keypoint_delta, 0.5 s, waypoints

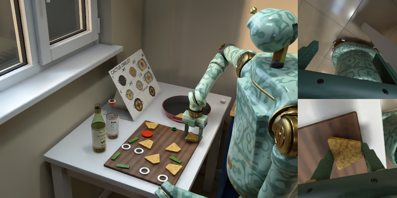R 248 863 1286, 1 100 1, 89 0 -46, 55. L 92 953 764, 0 100 0, 4 0 100, 110. Base. Camera 1662, 2 46 89, 100 -4 0

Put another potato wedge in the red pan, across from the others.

R494464582510500508490500493 L500500500 B500500500
